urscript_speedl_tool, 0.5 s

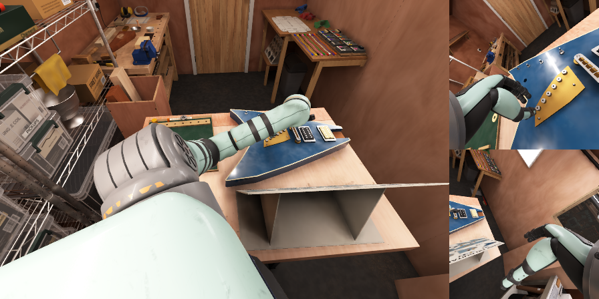R 283 31 125, 0 100 0, 87 0 50, 81, tips 13 -10 103, 18 89 104, 3 90 105. L 171 512 531, 0 100 0, 42 0 -91, 18, tips 13 -24 105, 20 -55 105, 6 -54 105. Base. Head 60 49. Camera 605, 0 75 66, 100 0 0

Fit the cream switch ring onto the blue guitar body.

speedl(in_tool([0.000, 0.000, 0.000, 0.00, 0.00, 0.00]), a=5) # right
rq_move(0) # right
set_thumb([0.000, 0.000, 0.000]) # right
set_index([0.000, 0.000, 0.000]) # right
set_middle([0.000, 0.000, 0.000]) # right
speedl(in_tool([0.000, 0.002, -0.002, 0.00, 0.00, 0.00]), a=5) # left
rq_move(147) # left
set_thumb([0.000, 0.038, 0.004]) # left
set_index([-0.004, -0.042, 0.004]) # left
set_middle([-0.002, 0.030, -0.036]) # left
set_base([0.000, 0.000, 0.000])
set_head([0.00, 0.00])
